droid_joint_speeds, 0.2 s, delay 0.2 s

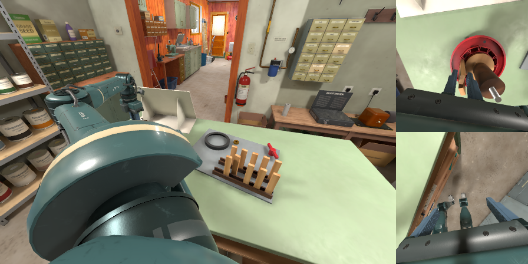R joints 131 42 -125 120 -66 72 -115, 379 -171 1079, 0 0 -100, 0 -100 0, 110. L joints 87 114 -92 56 -86 87 -30, 78 786 1003, 0 0 -100, 48 -88 0, 22. Torso joints 447. Base. Head 63 35. Camera 70 78 1392, 37 72 -58, 89 -46 0

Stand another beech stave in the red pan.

[0.05, 0.01, 0.04, -0.02, 0.07, 0.06, -0.03, 0.00, -0.28, 0.15, 0.81, 0.51, -0.12, 0.53, -0.04, 0.80, -0.029, 0.000, 0.000, 0.00, 0.00, 0.00]
